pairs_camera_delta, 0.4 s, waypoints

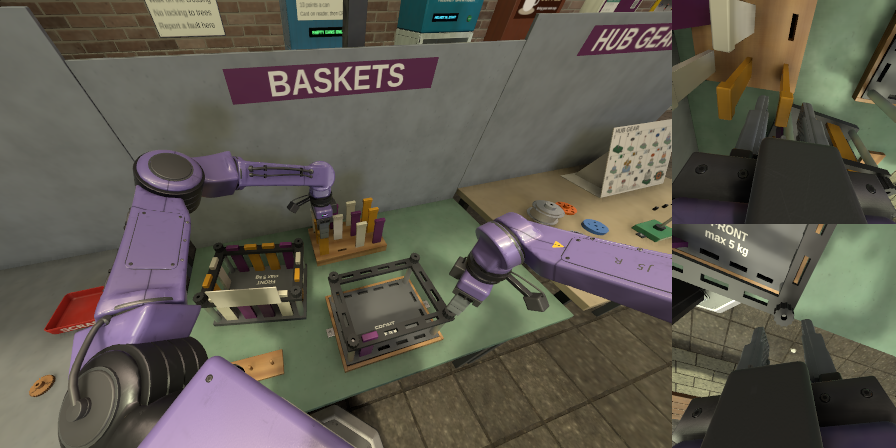R 282 176 514, 0 71 70, 66 -53 54, 38. L -45 21 755, 1 73 68, 27 66 -70, 34. Base. Camera 1509, 0 -71 -71

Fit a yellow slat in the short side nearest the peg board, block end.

R: position x=+0 y=+0 z=+0 | L: position x=+0 y=+4 z=+4 rotation rx=-0.1 ry=+0.0 rz=-0.3 | base forward=+0 left=+0 turn_left=+0.0
